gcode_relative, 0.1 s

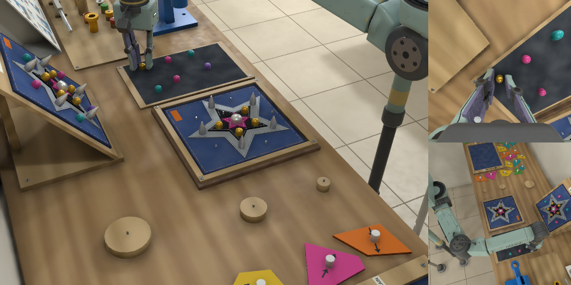R 670 -398 21, 0 0 -100, -76 65 0, 21. Base. Camera 979 637 681, -32 -69 -65, -90 44 -2

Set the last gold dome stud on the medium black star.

G91 G1 X0.6 Y0.6 Z-1.1 A0.0 B0.0 C0.0 S8.0
